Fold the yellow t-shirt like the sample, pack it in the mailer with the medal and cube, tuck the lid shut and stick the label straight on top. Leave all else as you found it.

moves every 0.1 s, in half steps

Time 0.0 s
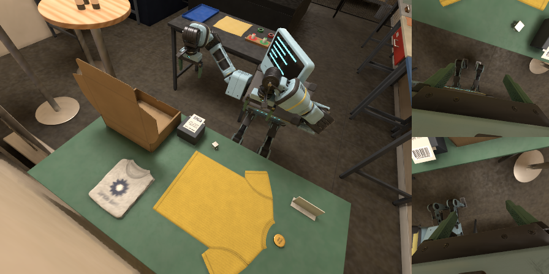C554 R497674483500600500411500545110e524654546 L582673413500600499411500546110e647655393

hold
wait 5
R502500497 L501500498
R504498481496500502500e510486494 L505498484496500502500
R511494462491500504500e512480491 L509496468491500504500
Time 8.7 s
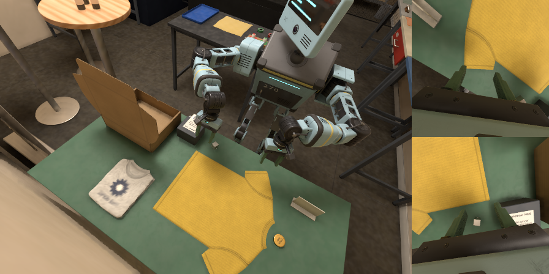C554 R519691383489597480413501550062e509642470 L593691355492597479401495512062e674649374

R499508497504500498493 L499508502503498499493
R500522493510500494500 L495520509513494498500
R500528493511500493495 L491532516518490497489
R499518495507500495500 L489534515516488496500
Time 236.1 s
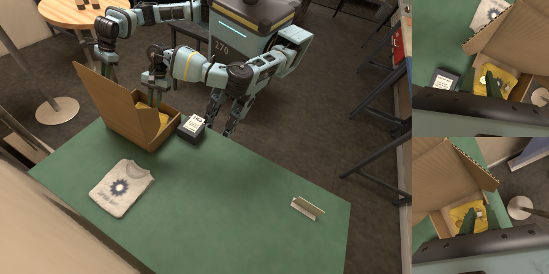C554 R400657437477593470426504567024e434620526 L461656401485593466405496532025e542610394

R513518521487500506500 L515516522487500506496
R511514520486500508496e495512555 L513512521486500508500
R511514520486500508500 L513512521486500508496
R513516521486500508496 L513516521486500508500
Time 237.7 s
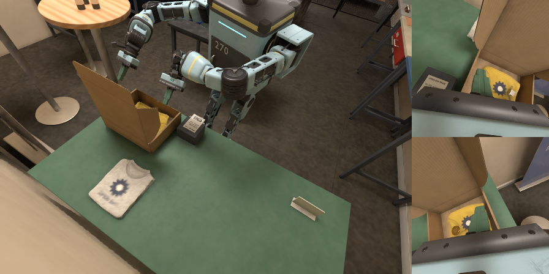C554 R408670452460571442425511565000e437631561 L469669416468571437407488534000e540616396

R500500500
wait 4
R497500501
hold
hold
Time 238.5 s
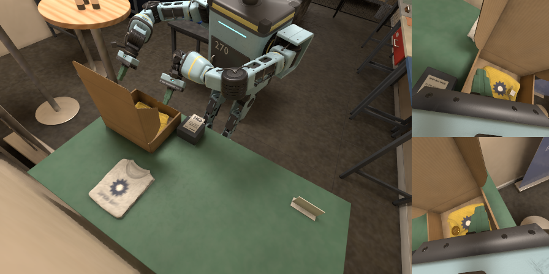C554 R408670452460571442425511565000e437631561 L469669416468571437407488534000e540616396

hold
R497496498502494501514 L500496496502504497514
R493490496504490500511 L501490491505508491511
R491486495506490501500 L500488488507512488500
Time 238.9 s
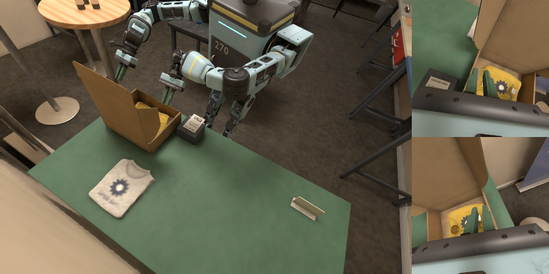C554 R407668452463572442422509561011e436630560 L469668415468574440408491538011e541615395

R491486495508488502506 L501488487509512489504e515480483
R489488496510486503500 L501486487509512489500
R487484495508486502512 L501484487510514487514
R487484495508486502500 L500484484511514485500
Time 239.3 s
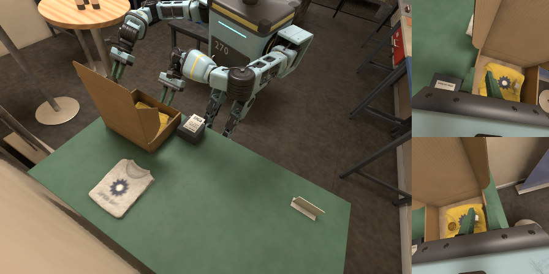C554 R404665451467575443416504554025e435628558 L470665412470581449412497547025e544612391

R486482492510486503508 L501484482511516485508
R486484492511484502500 L504484481511516485500
R483482493511482502507 L502482480513516486507
R482482492511482502500 L501484478513518486500
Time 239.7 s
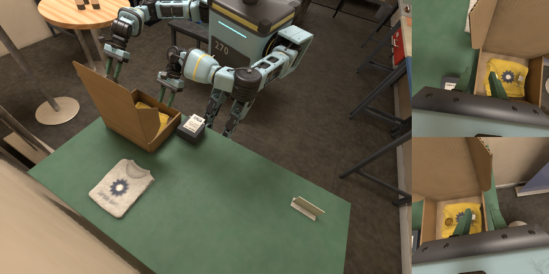C554 R401662449472578445410499544040e434626554 L470661408473587458417501556040e548609388

R480484491512482500500 L501484478513520486500
R476484490514482499500 L504484474513518486500
R475484488515482497500 L504484474512518488500
R475486488514482496500 L502486473511520490500
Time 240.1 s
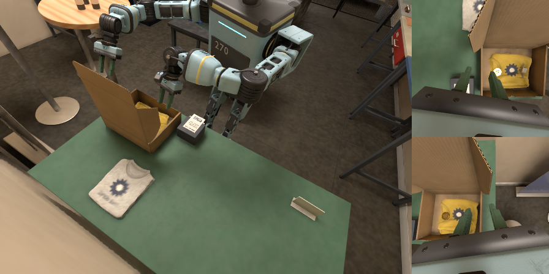C554 R396658446482585450404497529040e433623546 L471658402477593471428504569040e552608385

R475488488512482495500 L500488472512520491500
R477488489513482494500 L500488472511518493500
R478488487513484494500 L499490474510516494500
R479490485512486495500 L497492473509514493500
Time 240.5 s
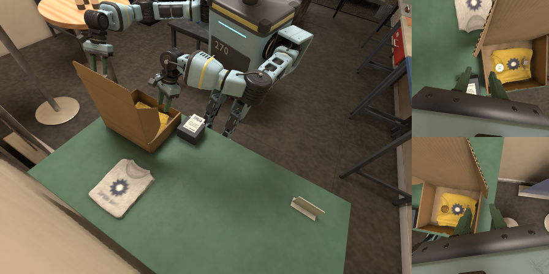C554 R391656444492589456401499516040e433620535 L470655396479596482438501578040e555608383

R481492484509488496500 L496494475507512495500
R482492483506490497500 L493494480506508497500
R487494483506494497497 L492494482505506499497
R490496482505496499500 L490496482503504499500
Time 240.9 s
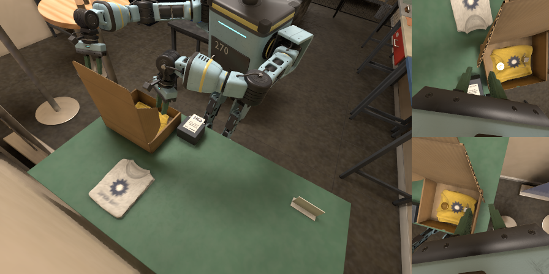C554 R387654440498592461400502509037e434617524 L469654392480597488443499582037e555608383

R491498483 L489498484501502498500
R494498483503500499500 L486498487e489492510
R496498484 L485498489501500498500
R497498485 L487498490
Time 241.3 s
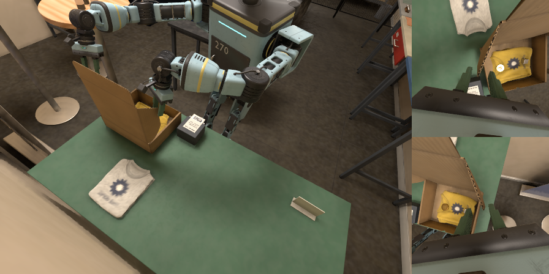C554 R386654436499592462400502508037e436614516 L466653389482598488444499583037e553607385

R499502486500502500497 L489504491503498499497
R500500484 L487500490
R499500486 L488500493
R499500486502500501500 L490500494
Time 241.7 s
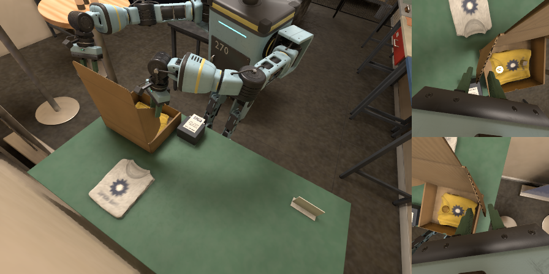C554 R386654433498593462400502509034e438614512 L463654387482598489443498582034e550607386

R500500488 L490500494
hold
hold
hold
R500500500500500500493 L500500500500500500493
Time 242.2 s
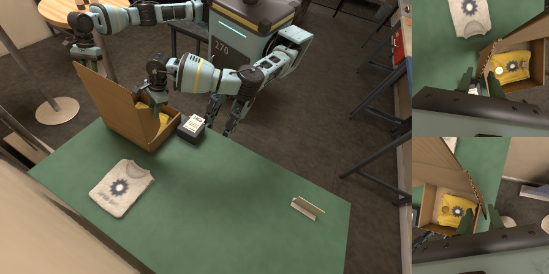C554 R386654432498593463400502509034e439613509 L462654387482598489443498582034e549607387

hold
L500502500500500500493
R500500500500500500493 L500500500500500500493
L500500500
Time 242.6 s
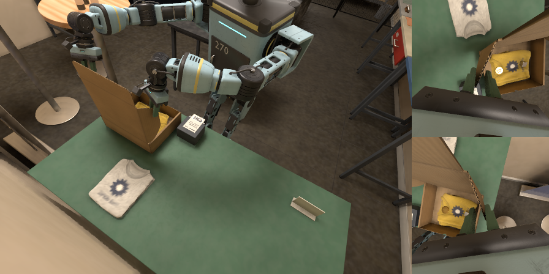C554 R386654432498593463400502509020e439613509 L462654387482598489443498582020e549608387

R500500500500500500493 L500500500500500500493
hold
R500500500500500500495 L500500500500500500495
hold
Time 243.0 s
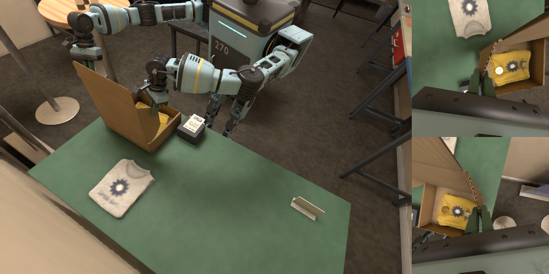C554 R386654432498593463400502509007e439613509 L462654387482598489443498582006e549608387

R500500500500500500497 L500500500500500500497
hold
hold
hold
R497500501500502500497
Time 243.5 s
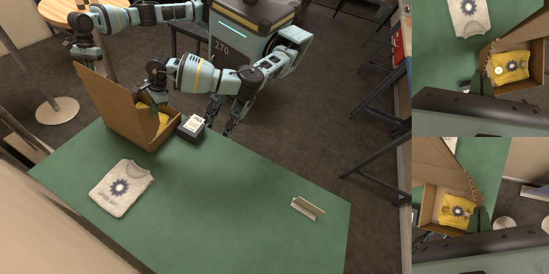C554 R387654432499593463400502509003e439613509 L462654387482598490444498583003e549608387

hold
hold
R501500503499508502504 L501500503498492499500
R505500503499514502500 L500500507497486501500
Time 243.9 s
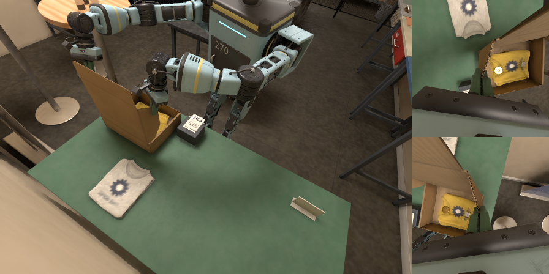C554 R387654432498593463401502511003e438613510 L462654387482598489442498582003e549608388

R509502505496518502500e484506544 L498502511496482500500
R512502507496522502500 L500502512495478501500
R514502508495524504500 L499502513495476501500
R516504509494524503500 L498502515495476501500
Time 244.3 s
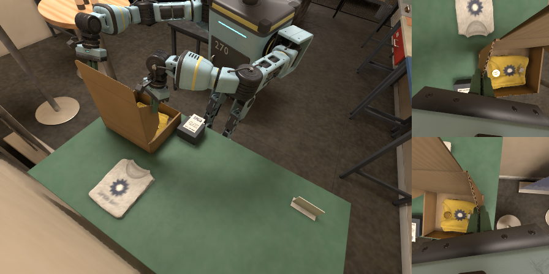C554 R390655433490592461403501525003e435615519 L462654390482597484431500572003e548607388

R517504510494526503500 L499502518494474503500
R517504510493526505500 L500504521494474503500
R517506510491528504500 L500504521493474505500e488490512
R517506510489528503500 L500506521493474505500
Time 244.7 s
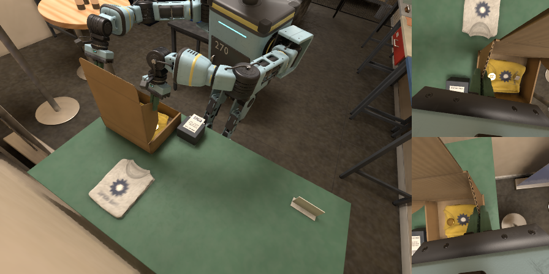C554 R394656434481589459409500542003e433617528 L461655395483595476419500558003e546607390

R516508512489526503500 L500506521493474505500
R518510513489526503500 L501508522491474507500
R518508513488524505500 L501506522491476507500
R515510514488522505500 L503506523489478507500
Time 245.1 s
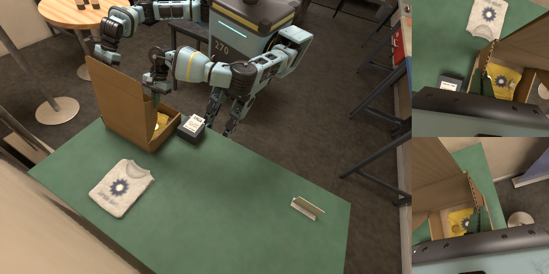C554 R398657436472585456417501556003e433620535 L461657399483593468410499544003e544607393

R514510515486520504500 L504508521489480507500
R513512517488518505500 L505510519490484508500
R510512518488512505500 L508510518490490506500
R508514518488506505500 L512512519490494506500
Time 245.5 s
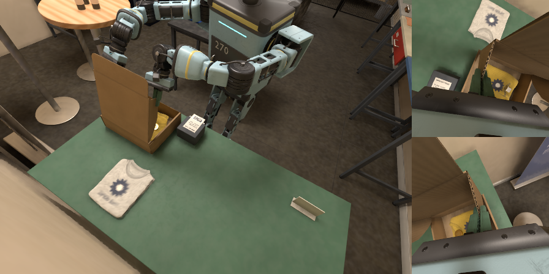C554 R402659439463579452425505566003e433623542 L462659404481589458406495533003e542607394

R507514520490504506500 L512512519490498506500
R507514523490504506500 L512512519490498506500
R506514522490502506500 L510512518488498505500
R507516520489502507500 L511512516488498505500
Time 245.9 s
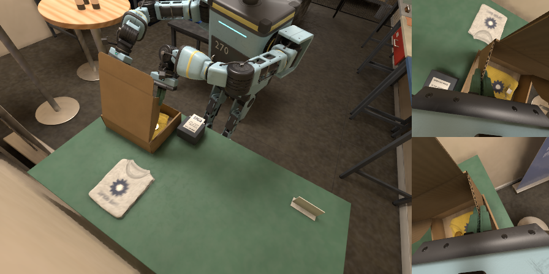C554 R404662443460573445424507565003e434625550 L464661408477584451406493533003e542608394

R507516520490504506500 L511514516488498505500e495498504
R506516517490504506500 L510512515490498506500
R506516517491502504500 L510512515490498506500
R504516516491502504500 L509512512491498504500
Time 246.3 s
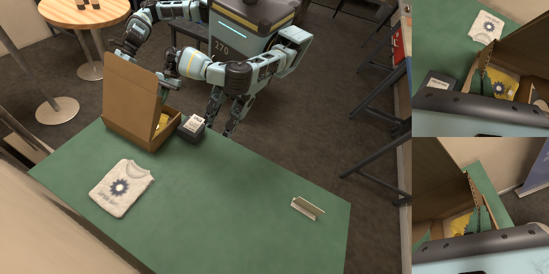C554 R406664446456567440424509565003e435628557 L466664411473579445406491534003e541609395

R504516516493502505500 L509512512491498504500
R505514515493504505500 L507512511493498505500
R504514514494504503500 L507512511493498505500
R504514514494502503500e504500516 L508510510494498503500
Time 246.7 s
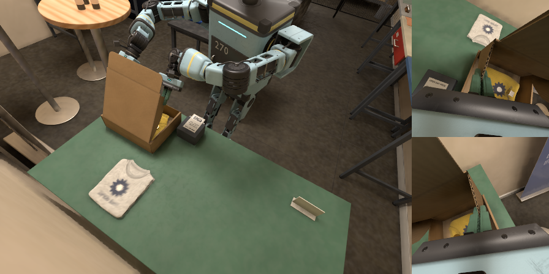C554 R407667449453561436424510564003e437630562 L467667413470574440407490534003e540610396

R502512513495502501500 L507510509494498503500
R503510511495502501500 L505508507495498501500
R501510510 L506508506495498501500
R500510507497502501500 L504508505496498502500
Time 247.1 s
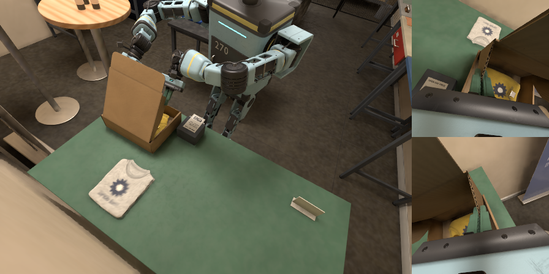C554 R408669451452556433423511563003e438631565 L468669415468570436407490535003e539611397

R500508507497504501500 L504506505
R499506506 L503504502497498501500
L502502501
R498504503
hold
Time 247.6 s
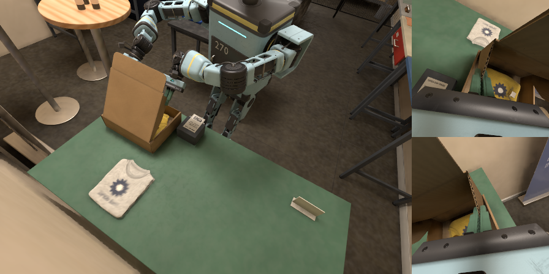C554 R409670452451554432424511564003e438631566 L469670416467568435407489535003e538612398

hold
R499508506497502501500 L503506502499498502500
R501512510496502502500 L506510506495498504500
R503514511494502503500 L507512509494498503500
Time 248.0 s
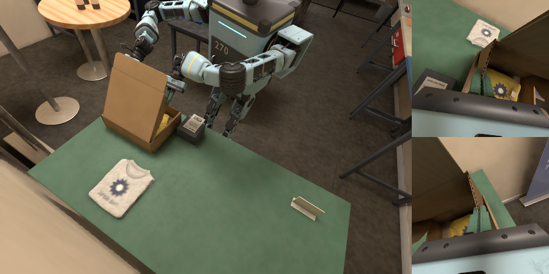C554 R409671453450551430423512563003e439632567 L470671417466566433407488536003e538613399

R503514511494502503500 L507512509494498503500
R502516513494502503500 L507514509493498505500e489506515
R502518513492502502500 L506516510491498507500e489506515
R502520513491504504500 L507518511491498507500
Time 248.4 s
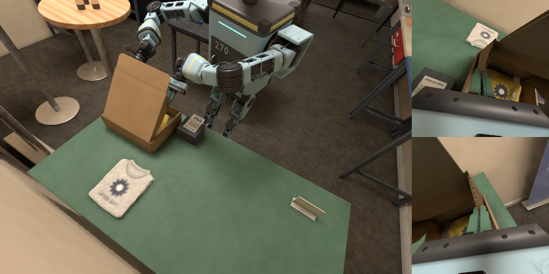C554 R410674455449545427423513562003e441635570 L471674419464560429408487536003e536614401

R505520512491504504500 L507520511490498506500
R505520512491502504500 L508520510490498506500
R504522514491502504500 L508520510491498507500
R502522513490502506500 L508522510491498507500
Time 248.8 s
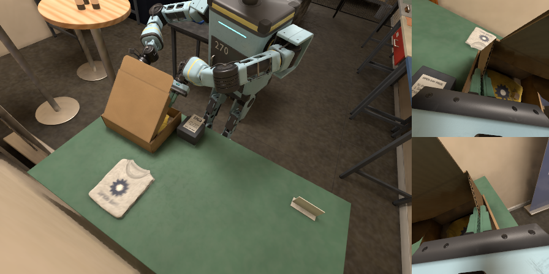C554 R412679457447535423422515561003e444639574 L472678421461551424408486538003e533618405

R503522511491502504500 L507522511491498507500
R503522511491502504500 L506522510491498507500
R504522509491502504500 L507522509491498507500
R504520509491502504500 L507520509491498507500
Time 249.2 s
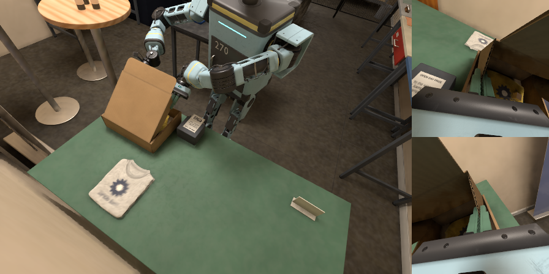C554 R413683459445526421421516560003e447645576 L473683423459543420409485538003e531622409

R502520508494502503500 L505520507493498505500e493514519
R502518508494502503500 L506518506493498505500e493512519
R503518506494502503500 L506518506494500506500
R501518505494502503500 L504516505494500506500
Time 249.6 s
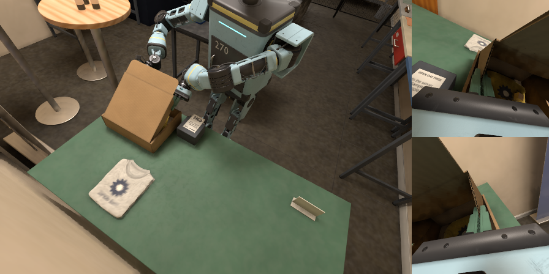C554 R414687461444520419421516559003e450649577 L474686425457537417410484540003e530625413

R500514504495502501500 L502514504495498504500
R501508503 L502508504
R499504502
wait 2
L500500500500500500500
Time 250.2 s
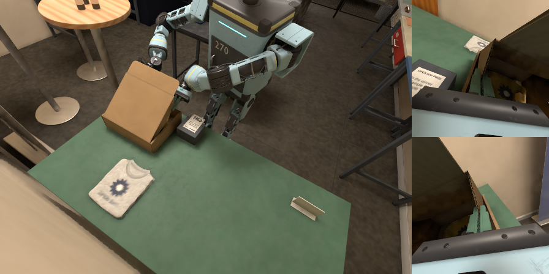C554 R414688461444517419421517558003e452652577 L474688425457534416410484540003e529627415

hold
hold
hold
L500500500500500500500
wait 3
L500500500500500500527
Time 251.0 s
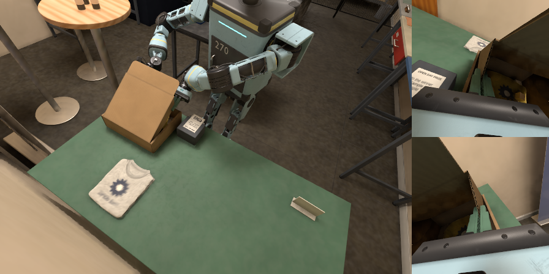C554 R414688461444517419421517558003e452652577 L474688425457534416410485540003e529627415

hold
hold
hold
hold
hold
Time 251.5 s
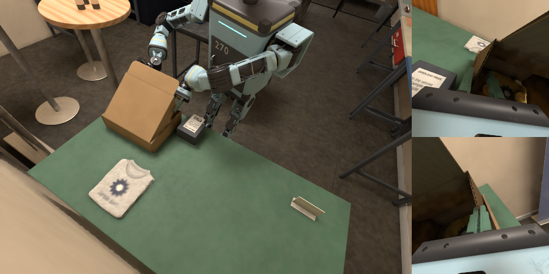C554 R414688461444517419421517559003e452651577 L474688425457534416410485540030e529627415

L499500502502502501503
L503500506505510503500
L510498511505518503503e513496473
L514496513506524501500
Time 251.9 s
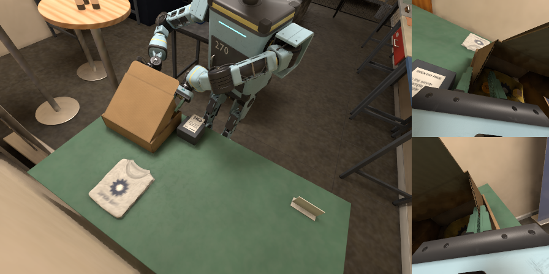C554 R414688461444517419421517559003e452651577 L475687426450535421413482546036e531626412

L512496514504526500503
L512492514503526499500
L512490514501528498500
L514488513498528496500e513482473
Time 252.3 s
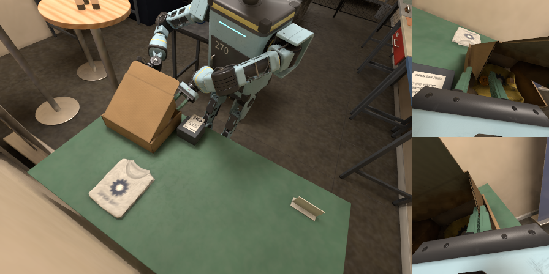C554 R414688461444517419421517559003e452652577 L478686430435537433424481563039e534622406

L514488508493528496500e516490472
L514488508490528494500e513482478
L512484507488528493500e508468486
L512486507486528492500e507464488
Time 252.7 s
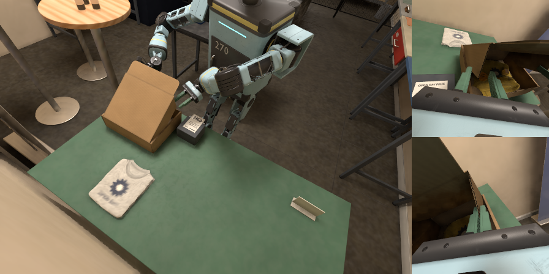C554 R414688461444517419421517559003e452652577 L482683432424536446439489578039e536617401

L512486507485528494500e513474482
L512486507483528493500e520484474
L513486505483530493500e524488470
L511486504482530494500e527486470
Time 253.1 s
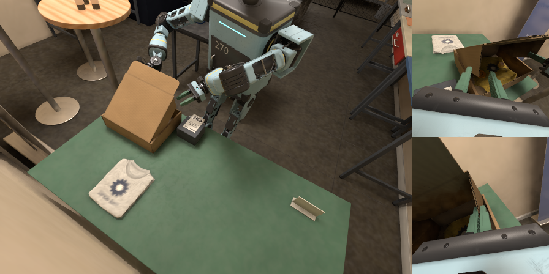C554 R414688461444517419421517559003e452652577 L484680433416534457455500589039e540613396

L510486503482528494500e529488471
L510486503481528493500e535492465
L512486503480530495500e539496460
L513484501480530498500e543492463
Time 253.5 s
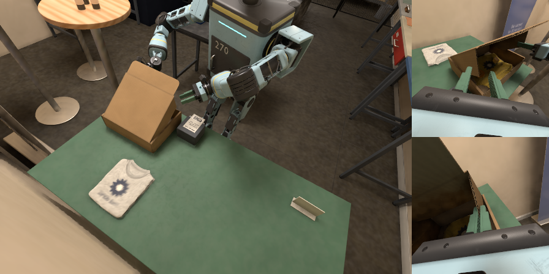C554 R414688461444517419421517559003e452652577 L487676434409533474479517596039e547611388

L509486501482530499500e540486468
L507486500480530498500e542482469
L510486499480530498500e548486466
L508482498481532501500e559490463
